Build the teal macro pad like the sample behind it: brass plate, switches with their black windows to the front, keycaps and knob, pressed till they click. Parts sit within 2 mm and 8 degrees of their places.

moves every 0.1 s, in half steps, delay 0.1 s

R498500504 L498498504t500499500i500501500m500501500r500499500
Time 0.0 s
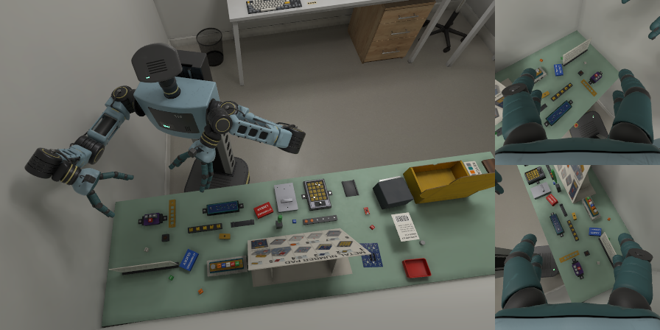C562 R377698332562576483470504405112t519434631i519566631m481566631r481434631e326715387 L434702348445563445421483559112t519566631i519434631m481434631r481566631e523714388

L498496504t500488500i500512500m500512500r500488500
L498492502t500488500i500512500m500512500r500488500
Lt500489500i500511500m500511500r500489500
Lt500489500i500511500m500511500r500489500
L500496504t500489500i500511500m500511500r500489500
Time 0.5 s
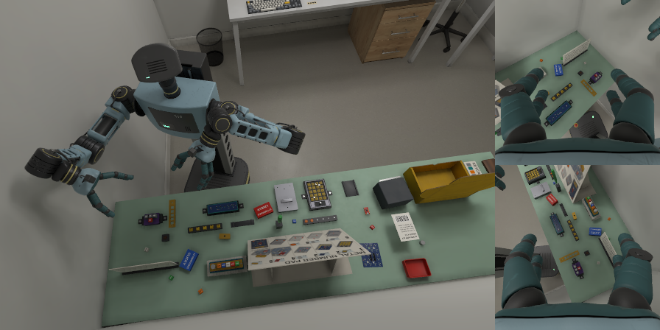C562 R377698332562576483470504405112t519434631i519566631m481566631r481434631e326715387 L434702348445563445421483559087t519551631i519448631m481448631r481552631e523714388

Lt500489500i500511500m500511500r500489500
Lt500489500i500511500m500511500r500489500
Lt500500499i500501500m500501500r500499500
Lt500487499i500520498m500520498r500480498
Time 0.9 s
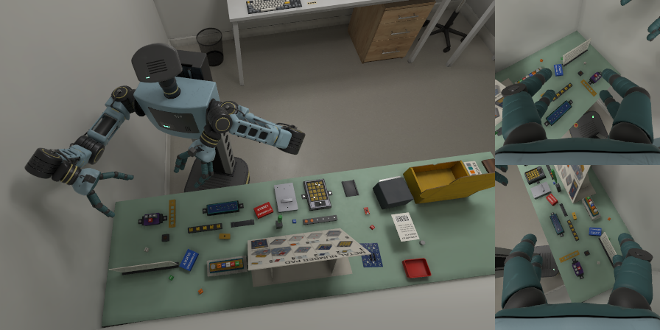C562 R377698332562576483470504405112t519434631i519566631m481566631r481434631e326715387 L434701348445563445421483559064t519539631i519459632m481459632r481541632e523714388

Lt500497500i500504500m500504500r500496500
L496498504i500503499m500503499r500497499
L496498506i500497500m500497500r500503500
Lt500501500
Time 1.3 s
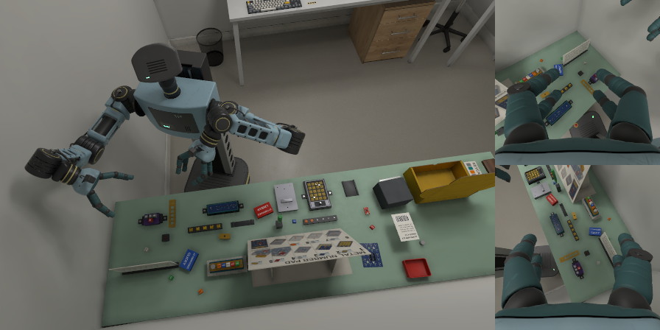C562 R377698332562576483470504405112t519434631i519566631m481566631r481434631e326715387 L434701349445563445421483559054t519535631i519465631m481465631r481535631e523714387

hold
hold
R500496502
R500490502e502490500 L500492502e500492500
R498478504e500478500 L500478502e498480498
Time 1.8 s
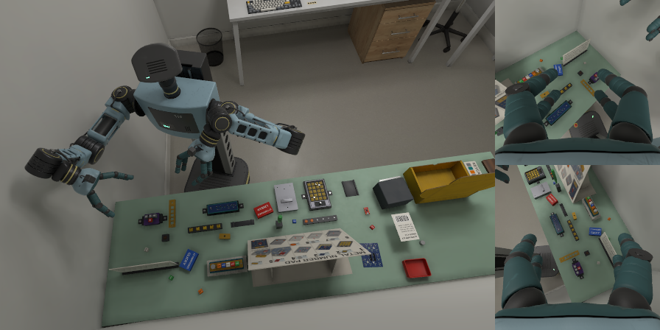C562 R377698332562576483470504405112t519434631i519566631m481566631r481434631e327715387 L434701349445563445421483559055t519536631i519465631m481465631r481535631e523714387

R498464504e500464500 L498462504e498462498
R498448504e500450500 L498446504e496452496
R498436504e504438500 L498436504e492446490
R498440504e504442500 L498440504e494450490
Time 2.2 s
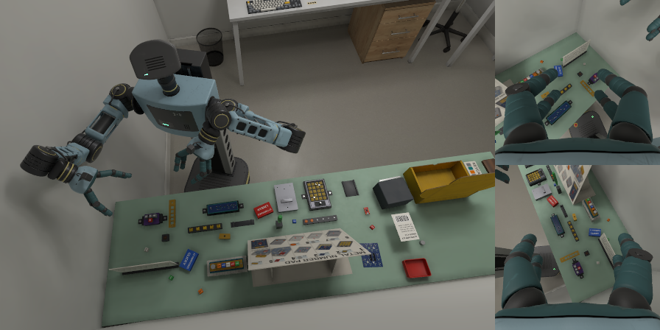C562 R377692332562576483470504405112t519434631i519566631m481566631r481434631e327707387 L434695349445563445421483559055t519536631i519465631m481465631r481535631e522707387

R498444504e502446500 L498444502e494452492
R498454502e500454500 L498454502e498456498
R498454502e500456500 L498456502e498458498
R498452504e500452500 L498452504e500454498
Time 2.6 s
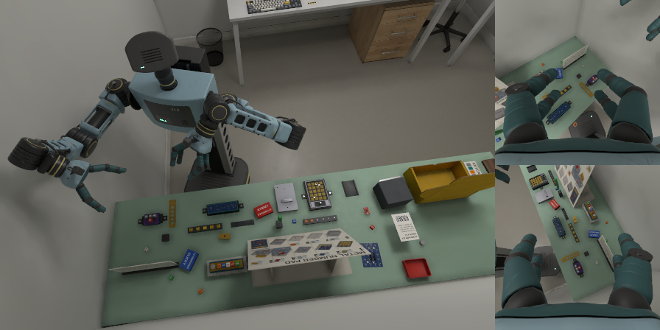C562 R377682331562576483470504405112t519434631i519566631m481566631r481434631e327699387 L434685349445563445421483559055t519536631i519465631m481465631r481535631e522699386

R500448504e500448500 L498448504e498450498
R500452504e500452500 L500452504e500452500
R498450504e500450500 L500448504e500450500
R498450504e500450500 L500448504e500450500
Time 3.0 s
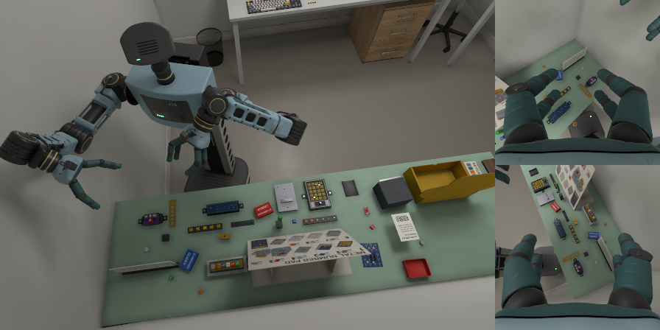C562 R377674332562576483470504405112t519434631i519566631m481566631r481434631e327691387 L434677349445563445421483559055t519536631i519465631m481465631r481535631e522691386

R498450504e502450500 L498450504e498450498
R498456504e502456500 L498456504e500456498
R498454504e502454500 L498454504e500456498
R498456502e500458500 L498456502e500458500
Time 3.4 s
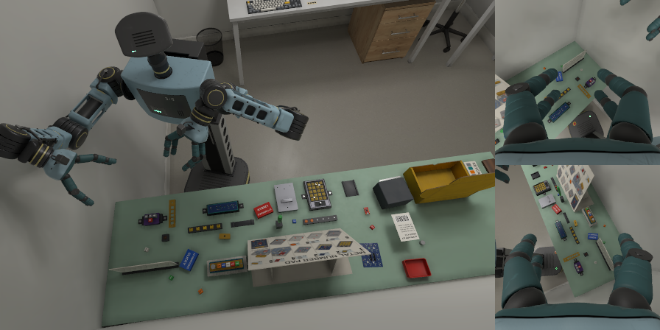C562 R377667332562576483470504405112t519434631i519566631m481566631r481434631e327684387 L434670349445563445421483559055t519536631i519465631m481465631r481535631e522684386

R498460502e498460500 L498460502e504456504
R500472504e498472500 L498472504e508462510
Le506476508
hold
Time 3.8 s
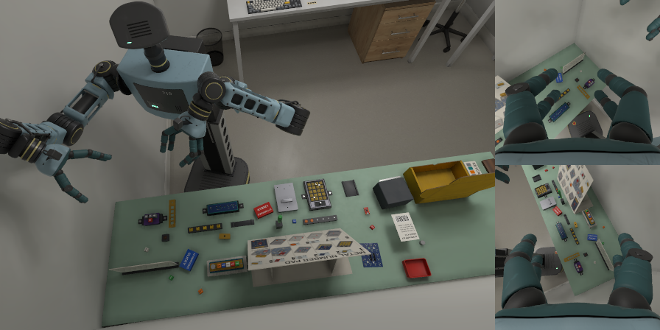C562 R377662332562576483470504405112t519434631i519566631m481566631r481434631e326678387 L434665349445563445421483559055t519536631i519465631m481465631r481535631e523677387

hold
hold
L498498502
R498498504 L494502498504500500500
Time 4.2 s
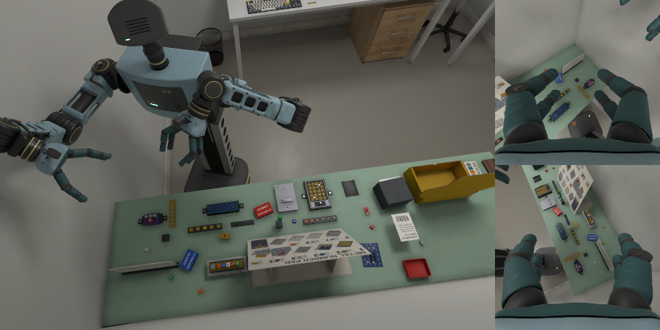C562 R377662331562576483470504405112t519434631i519566631m481566631r481434631e327678387 L434665349445563445421483559055t519536631i519465631m481465631r481535631e523677387

L483516481514496505500
L464544457530492507500
L439582430546484508500
L409634413564476506500
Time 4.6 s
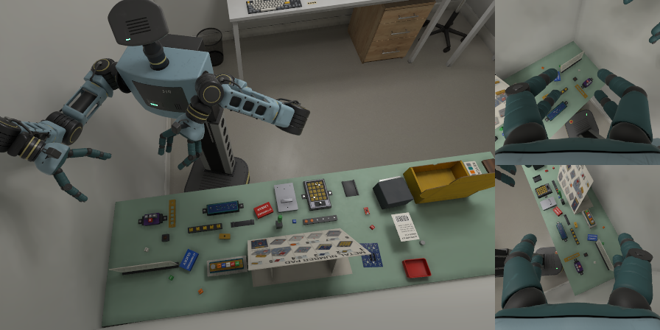C562 R377661332562576483470504405112t519434631i519566631m481566631r481434631e327678387 L431669345445567450420475555055t519536631i519465631m481465631r481535631e519679381

L383690410576468499500
L363748429583462487500
L353796465581458473500
L355824513572458459500
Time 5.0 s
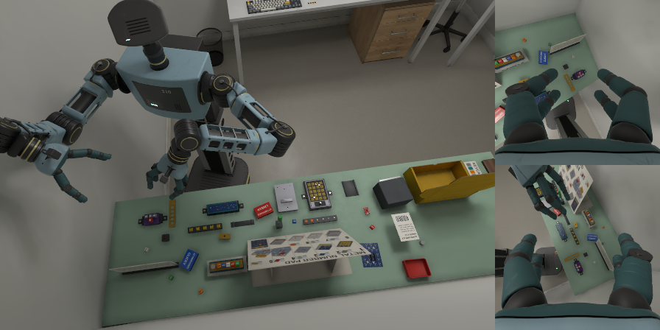C562 R377662331562577483470504405112t519434631i519566631m481566631r481434631e326678387 L410706330455587478411459521055t519536631i519465631m481465631r481535631e500689365

L372830561556460450500e331616458
L394808598538468445500
L420768617524474449500
L442712614512482456500
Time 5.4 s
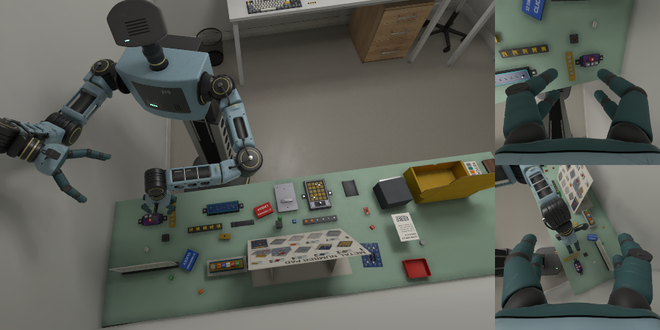C562 R377662331562576483470504405112t519434631i519566631m481566631r481434631e326678387 L393752339481598498402481496055t519536631i519465631m481465631r481535631e474707360

L462654595503490466500
L480594563499494478500
L491546536
hold
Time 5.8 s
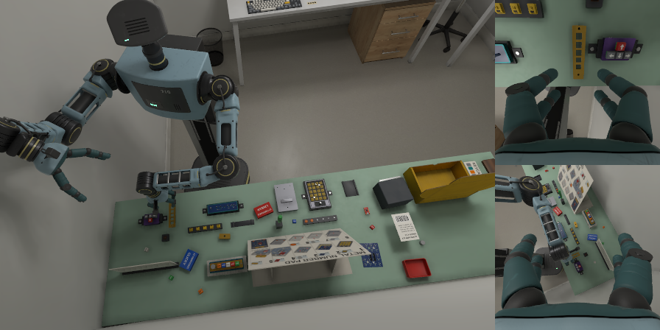C562 R376661332562576483470504405112t519434631i519566631m481566631r481434631e326678387 L387777353499600501401499489055t519536631i519465631m481465631r481535631e462715362

hold
hold
hold
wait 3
L504500500
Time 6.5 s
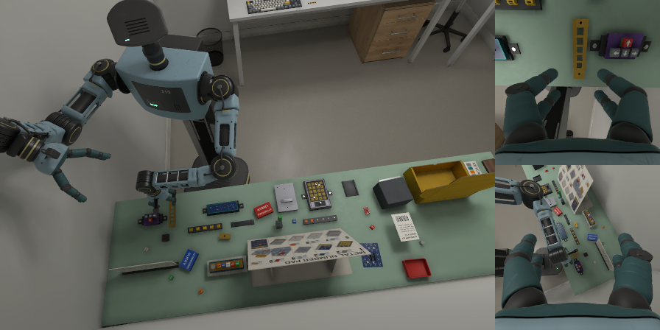C562 R376661332562576483470504405112t519434631i519566631m481566631r481434631e326678387 L386778354500600500401500489055t519536631i519465631m481465631r481535631e462715363

hold
hold
L502498502
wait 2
L500514502
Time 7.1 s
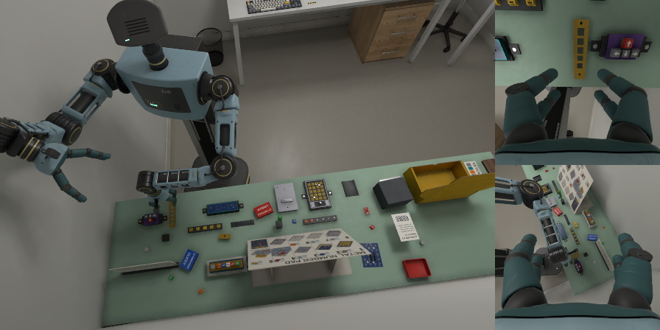C562 R377661332562576483470504405112t519434631i519566631m481566631r481434631e326678387 L387778354500600500401500489055t519536631i519465631m481465631r481535631e462715363

L500532502
L500556502
L500568502
L502568502
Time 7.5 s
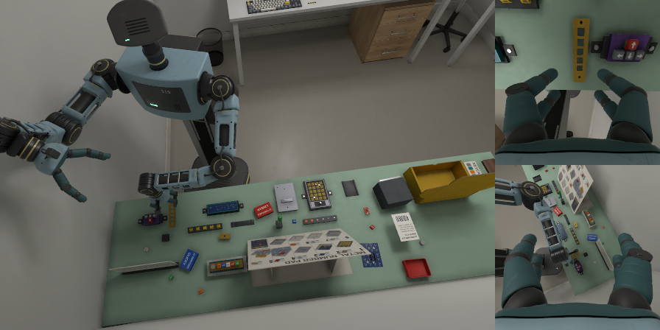C562 R377661332562576483470504405112t519434631i519566631m481566631r481434631e326678387 L387787353500600500401500489055t519536631i519465631m481465631r481535631e461717364

L502556502498502502500
L502536502
L502518502
hold
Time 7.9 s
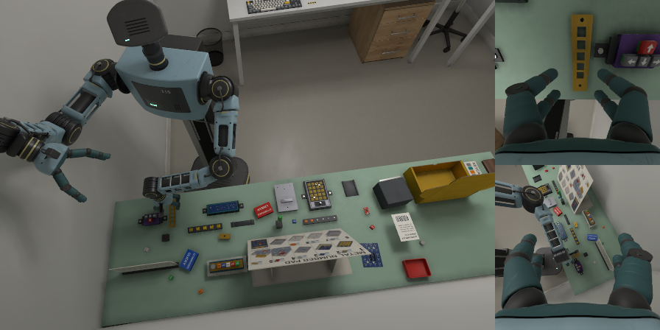C562 R377661332562576483470504405112t519434631i519566631m481566631r481434631e326678387 L387793353500600500401500489055t519536631i519465631m481465631r481535631e460720366

L502500502500500500500
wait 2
L500528504
L500552504500502500500
L500560504
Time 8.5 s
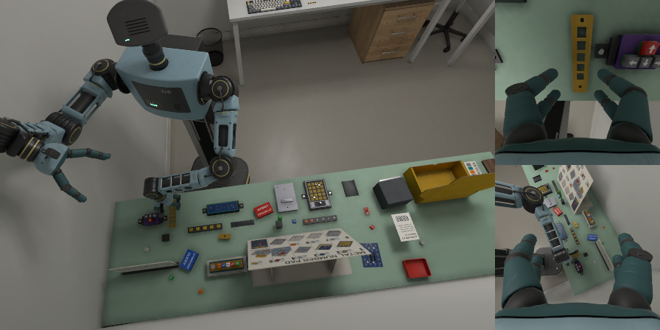C562 R377661332562576483470504405112t519434631i519566631m481566631r481434631e326678387 L387796354500600500401500490055t519536631i519465631m481465631r481535631e459721367

L502546502
L500528502
L502516502
hold
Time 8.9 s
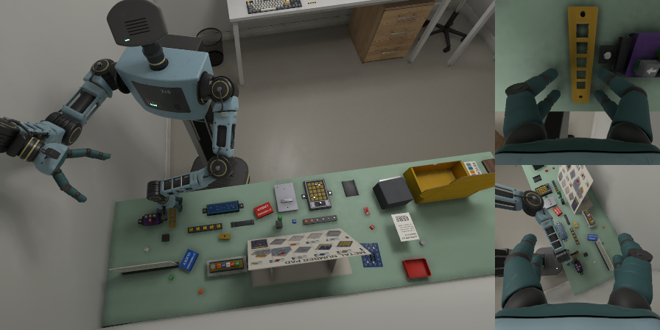C562 R376661332562576483470504405112t519434631i519566631m481566631r481434631e326678387 L387803354500600500400500490055t519536631i519465631m481465631r481535631e458723368

L502504502
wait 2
Lt500495500i500505500m500505500r500495500
L502502502
L502500502t500495500
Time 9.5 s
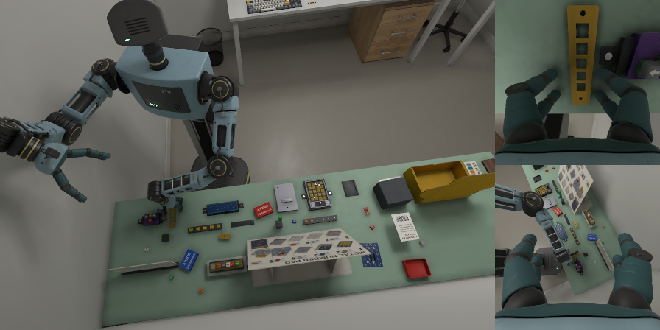C562 R377661332562576483470504405112t519434631i519566631m481566631r481434631e326678387 L387803354500600500400500490052t519534631i519466631m481466631r481534631e458723368

Lt500495500i500505500m500505500r500495500
Lt500495500i500505500m500505500r500495500
Lt500495500i500505500m500505500r500495500
Lt500495500i500505500m500505500r500495500
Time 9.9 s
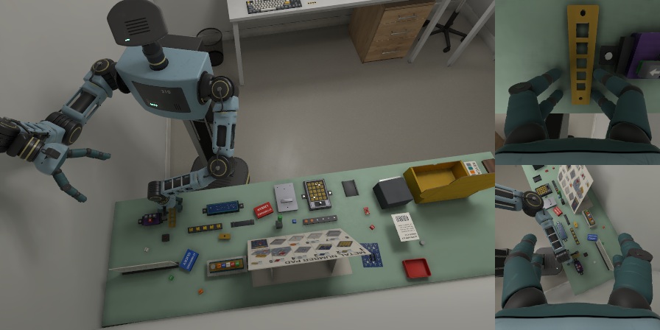C562 R377661332562576483470504405112t519434631i519566631m481566631r481434631e326678387 L387803354500600500400500490041t519528631i519471631m481471631r481528631e458723368

Lt500495500i500505500m500505500r500495500
Lt500495500i500505500m500505500r500495500
Lt500495500i500505500m500505500r500495500
Lt500494500i500505500m500505500r500495500
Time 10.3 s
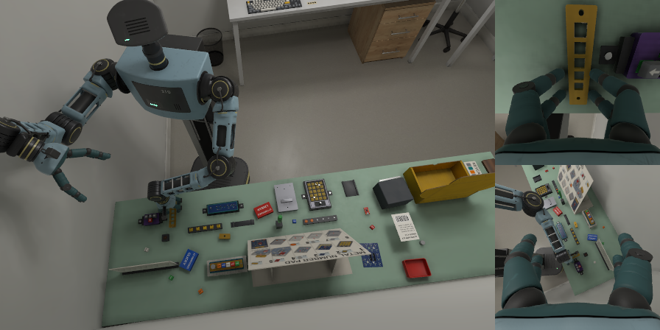C562 R377661332562576483470504405112t519434631i519566631m481566631r481434631e326678387 L387803354500600500400500490032t519523631i519476631m481475631r481524631e458723368

Lt500494500i500505500m500505500r500495500
Lt500499500i500505500m500502500r500495500
Lt500498499i500502499m500502499r500498499
Lt500493497i500509497m500510497r500491497
hold
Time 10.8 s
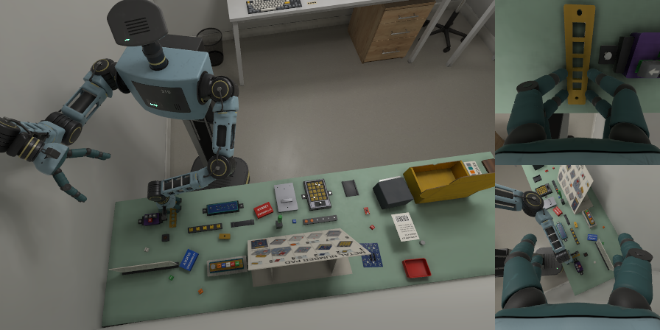C562 R376661332562576483470504405112t519434631i519566631m481566631r481434631e326678387 L386803354500600500400500490023t519519631i519480631m481479631r481519631e458723368

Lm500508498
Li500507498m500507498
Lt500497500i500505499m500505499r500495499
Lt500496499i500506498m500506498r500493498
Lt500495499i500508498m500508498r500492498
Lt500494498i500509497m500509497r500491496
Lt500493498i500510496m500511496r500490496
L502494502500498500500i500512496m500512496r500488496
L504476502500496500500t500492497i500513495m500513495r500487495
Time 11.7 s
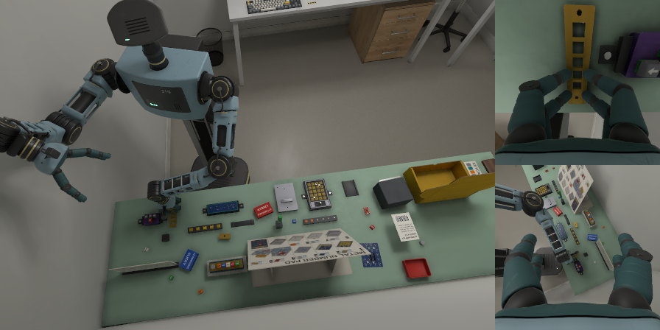C562 R376661332562576483470504405112t519434631i519566631m481566631r481434631e327678387 L387802354500600500400500490015t519515630i519485630m481484630r481515630e458723368

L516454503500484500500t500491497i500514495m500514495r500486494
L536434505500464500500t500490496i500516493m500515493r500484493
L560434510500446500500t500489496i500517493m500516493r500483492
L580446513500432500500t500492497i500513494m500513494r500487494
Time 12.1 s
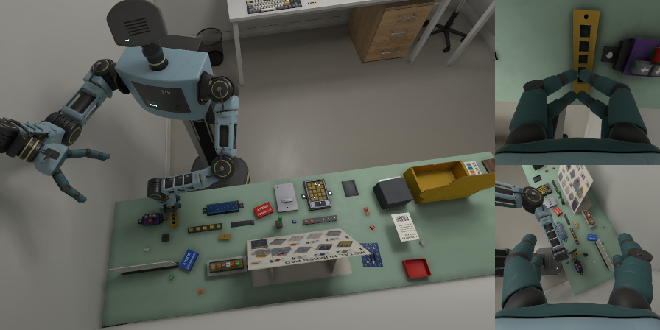C562 R376661332562576483470504405112t519434631i519566631m481566631r481434631e326678387 L392793354499600499404499470000t519508627i519495626m481493626r481505626e465721366

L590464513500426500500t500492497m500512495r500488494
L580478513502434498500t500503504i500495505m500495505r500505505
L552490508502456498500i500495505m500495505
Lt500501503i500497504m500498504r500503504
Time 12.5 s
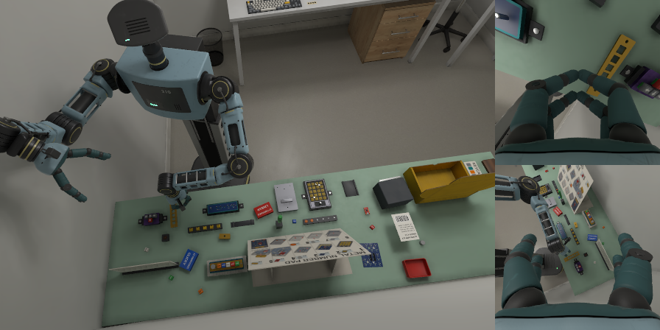C562 R377661332562576483470504405112t519434631i519566631m481566631r481434631e326678387 L404789356499600500419499441002t519510631i519492630m481490630r481509630e478720368

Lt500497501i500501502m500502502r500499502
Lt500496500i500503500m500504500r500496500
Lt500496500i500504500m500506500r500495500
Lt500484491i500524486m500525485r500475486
